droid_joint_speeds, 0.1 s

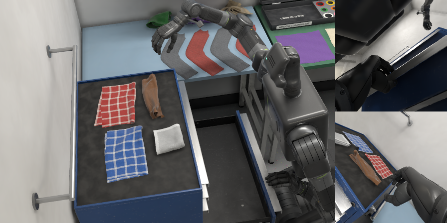R joints 109 85 -64 99 105 -67 -7, 494 -411 1083, 31 15 -94, 85 40 35, 36, tips 15 21 124, 21 72 125, 4 72 125, -12 73 122, -27 75 109. L joints -11 16 -79 68 -143 -115 121, 115 58 642, 100 0 1, 1 2 -100, 13, tips 16 -30 123, 23 -57 125, 4 -58 124, -12 -57 122, -28 -57 109. Torso joints 173. Base. Camera 624 1131 2286, -6 -70 -72, -99 14 -6

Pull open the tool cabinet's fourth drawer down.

[0.00, 0.00, 0.00, 0.00, 0.00, 0.00, 0.00, 0.62, 0.000, 0.000, 0.000, 0.000, 0.000, 0.000, 0.000, 0.000, 0.000, 0.000, 0.000, 0.000, 0.000, 0.000, 0.000, -0.03, -0.01, -0.02, -0.04, -0.02, -0.05, -0.01, 1.00, 0.000, 0.000, 0.000, 0.000, 0.000, 0.000, 0.000, 0.000, 0.000, 0.000, 0.000, 0.000, 0.000, 0.000, 0.000, 0.000, 0.000, 0.000, 0.00]
